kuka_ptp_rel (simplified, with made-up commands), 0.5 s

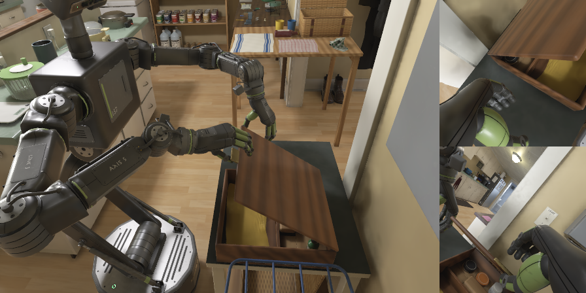R joints 73 70 -72 130 34 -40 56, 502 -171 273, 50 25 -83, 74 37 56, 33, tips 15 22 125, 21 71 125, 4 71 125, -13 71 122, -28 73 109. L joints 77 29 -74 87 74 -79 36, 526 75 153, -34 -2 -94, -88 37 31, 59, tips 15 -10 124, 21 -84 125, 4 -84 125, -12 -85 122, -28 -87 109. Torso joints 425. Base. Camera 588 -779 761, -17 78 -60, 98 18 -5

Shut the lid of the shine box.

R: PTP_REL {A1 -23.56, A2 4.60, A3 0.96, A4 -0.68, A5 -28.20, A6 17.41, A7 11.51}
R: GRIP(31.0)
L: PTP_REL {A1 -0.01, A2 -0.08, A3 -0.01, A4 -0.21, A5 0.02, A6 0.03, A7 -0.12}
L: GRIP(59.6)
